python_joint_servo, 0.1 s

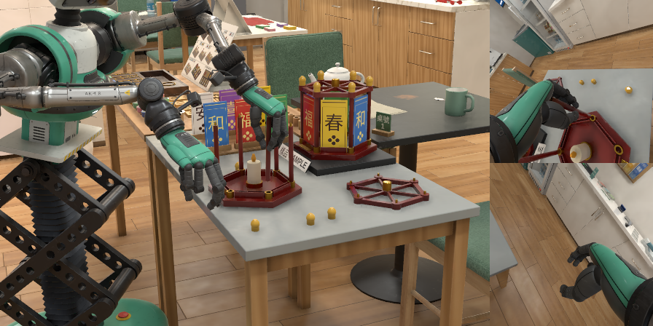R joints -20 92 27 110 59 -65 59, 512 -461 914, 1 -1 -100, 87 -50 2, 50, tips 15 14 124, 24 79 125, 6 80 125, -10 40 66, -22 39 59. L joints 116 3 -111 76 77 -57 68, 590 -115 919, -1 0 -100, -97 24 1, 3, tips 15 -38 124, 24 -56 125, 7 -56 125, -10 -43 55, -22 -42 51. Torso joints 202. Base. Camera 830 -1666 1398, -18 93 -32, 98 18 -3
right.servo_j([-0.344, 1.606, 0.477, 1.929, 1.023, -1.132, 1.034])
right.gripper.move(0.050)
right.move_thumb(0.015, 0.014, 0.124)
right.move_index(0.024, 0.079, 0.125)
right.move_middle(0.006, 0.080, 0.125)
right.move_ring(-0.010, 0.040, 0.066)
right.move_little(-0.022, 0.039, 0.059)
left.servo_j([2.031, 0.054, -1.938, 1.328, 1.337, -0.990, 1.187])
left.gripper.move(0.003)
left.move_thumb(0.015, -0.038, 0.124)
left.move_index(0.024, -0.056, 0.125)
left.move_middle(0.007, -0.056, 0.125)
left.move_ring(-0.010, -0.043, 0.055)
left.move_little(-0.022, -0.042, 0.051)
torso.move(0.202)
base.move(0.000, 0.000, 0.000)

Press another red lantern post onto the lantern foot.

right.servo_j([-0.345, 1.607, 0.476, 1.928, 1.023, -1.130, 1.035])
right.gripper.move(0.051)
right.move_thumb(0.015, 0.013, 0.124)
right.move_little(-0.021, 0.039, 0.059)
left.servo_j([2.006, 0.054, -1.954, 1.337, 1.296, -0.968, 1.220])
left.gripper.move(0.000)
left.move_thumb(0.017, -0.047, 0.121)
left.move_index(0.023, -0.051, 0.124)
left.move_middle(0.006, -0.052, 0.123)
left.move_ring(-0.010, -0.044, 0.055)
